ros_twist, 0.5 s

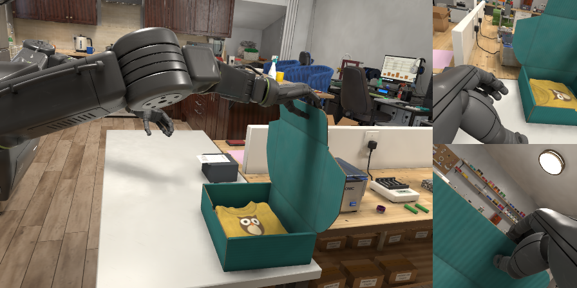R 746 -38 1144, 69 -2 -73, 73 -1 69, 1, tips 13 34 103, 18 47 104, 3 48 104, -11 47 102, -24 53 92. L 429 274 1002, 20 -74 -64, -97 -26 0, 59, tips 12 -4 105, 18 -75 106, 3 -75 105, -11 -75 102, -23 -76 91. Base. Camera 310 -720 1302, 28 91 -31, 96 -27 9

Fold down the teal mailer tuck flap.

right_twist: {linear: {x: -0.020, y: 0.002, z: -0.017}, angular: {x: -0.01, y: -0.27, z: -0.01}}
right_gripper: {position: 0.000}
right_thumb: {thumb_x: 0.001, thumb_y: -0.002, thumb_z: 0.000}
right_index: {index_x: 0.000, index_y: 0.000, index_z: 0.000}
right_middle: {middle_x: 0.000, middle_y: 0.000, middle_z: 0.000}
right_ring: {ring_x: 0.000, ring_y: 0.000, ring_z: 0.000}
right_little: {little_x: 0.002, little_y: 0.002, little_z: -0.002}
left_twist: {linear: {x: -0.001, y: 0.000, z: 0.000}, angular: {x: 0.00, y: 0.00, z: 0.00}}
left_gripper: {position: 0.059}
left_thumb: {thumb_x: 0.000, thumb_y: 0.000, thumb_z: 0.000}
left_index: {index_x: 0.000, index_y: 0.000, index_z: 0.000}
left_middle: {middle_x: 0.000, middle_y: 0.000, middle_z: 0.000}
left_ring: {ring_x: 0.000, ring_y: 0.000, ring_z: 0.000}
left_little: {little_x: 0.000, little_y: 0.000, little_z: 0.000}
cmd_vel: {linear: {x: 0.000, y: 0.000}, angular: {z: 0.000}}
